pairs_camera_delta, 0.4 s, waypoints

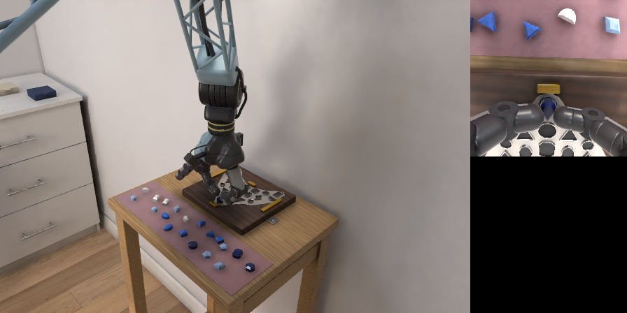R -36 97 930, -3 88 48, -69 -37 63, 8, tips 0 -17 158, 30 125 157, 0 15 160, -30 125 157. Camera 1449, 3 -88 -48

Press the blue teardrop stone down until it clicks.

position x=+0 y=+1 z=+2 grip=-8 thumb thumb_x=+0 thumb_y=+5 thumb_z=+0 index index_x=+0 index_y=+0 index_z=+0 middle middle_x=+0 middle_y=-8 middle_z=+0 ring ring_x=+0 ring_y=+0 ring_z=+0
